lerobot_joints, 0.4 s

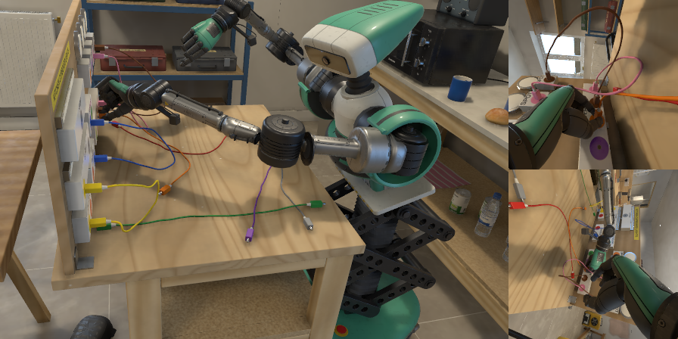R joints 146 79 -89 118 97 -64 -40, 552 -264 181, 66 -25 -71, 35 94 0, 18, tips 15 24 124, 15 70 125, 6 43 74, -10 40 66, -21 39 60. L joints 114 -1 -85 43 102 -27 -65, 785 -159 63, 74 -18 -64, 1 97 -26, 0, tips 21 -38 123, 16 -58 125, 7 -45 63, -10 -43 56, -22 -42 51. Torso joints 88. Base. Camera 715 1016 569, -26 -83 -50, -96 25 9
{"right_j1.pos": 145.8, "right_j2.pos": 79.0, "right_j3.pos": -89.3, "right_j4.pos": 118.5, "right_j5.pos": 96.9, "right_j6.pos": -64.2, "right_j7.pos": -39.8, "right_grip.pos": 18, "right_thumb_x.pos": 14.6, "right_thumb_y.pos": 24.0, "right_thumb_z.pos": 124.3, "right_index_x.pos": 15.2, "right_index_y.pos": 69.7, "right_index_z.pos": 125.4, "right_middle_x.pos": 6.0, "right_middle_y.pos": 43.5, "right_middle_z.pos": 74.3, "right_ring_x.pos": -10.1, "right_ring_y.pos": 40.4, "right_ring_z.pos": 66.2, "right_little_x.pos": -21.1, "right_little_y.pos": 38.8, "right_little_z.pos": 59.8, "left_j1.pos": 113.9, "left_j2.pos": -0.9, "left_j3.pos": -85.3, "left_j4.pos": 43.4, "left_j5.pos": 102.5, "left_j6.pos": -27.4, "left_j7.pos": -65.0, "left_grip.pos": 0, "left_thumb_x.pos": 21.5, "left_thumb_y.pos": -38.0, "left_thumb_z.pos": 122.9, "left_index_x.pos": 15.8, "left_index_y.pos": -58.1, "left_index_z.pos": 124.9, "left_middle_x.pos": 6.8, "left_middle_y.pos": -44.9, "left_middle_z.pos": 63.2, "left_ring_x.pos": -10.2, "left_ring_y.pos": -42.7, "left_ring_z.pos": 55.9, "left_little_x.pos": -22.0, "left_little_y.pos": -41.9, "left_little_z.pos": 50.8, "t1.pos": 88.5, "forward.pos": 0.0, "left.pos": 0.0, "turn_left.pos": 0.0}

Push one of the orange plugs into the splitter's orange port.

{"right_j1.pos": 145.8, "right_j2.pos": 78.7, "right_j3.pos": -89.4, "right_j4.pos": 118.2, "right_j5.pos": 96.9, "right_j6.pos": -64.2, "right_j7.pos": -39.8, "right_grip.pos": 19, "right_thumb_x.pos": 14.7, "right_thumb_y.pos": 23.8, "right_thumb_z.pos": 124.3, "right_index_x.pos": 14.6, "right_index_y.pos": 69.6, "right_index_z.pos": 125.4, "right_middle_x.pos": 6.1, "right_middle_y.pos": 43.3, "right_middle_z.pos": 73.7, "right_ring_x.pos": -10.1, "right_ring_y.pos": 40.4, "right_ring_z.pos": 66.3, "right_little_x.pos": -21.5, "right_little_y.pos": 38.8, "right_little_z.pos": 59.1, "left_j1.pos": 115.0, "left_j2.pos": 0.1, "left_j3.pos": -88.2, "left_j4.pos": 44.4, "left_j5.pos": 104.0, "left_j6.pos": -26.0, "left_j7.pos": -63.9, "left_grip.pos": 0, "left_thumb_x.pos": 20.1, "left_thumb_y.pos": -69.5, "left_thumb_z.pos": 106.9, "left_index_x.pos": 22.9, "left_index_y.pos": -25.4, "left_index_z.pos": 106.8, "left_middle_x.pos": 6.7, "left_middle_y.pos": -44.3, "left_middle_z.pos": 63.7, "left_ring_x.pos": -10.6, "left_ring_y.pos": -42.2, "left_ring_z.pos": 55.7, "left_little_x.pos": -21.6, "left_little_y.pos": -41.9, "left_little_z.pos": 50.7, "t1.pos": 88.2, "forward.pos": 0.2, "left.pos": 0.0, "turn_left.pos": 0.0}
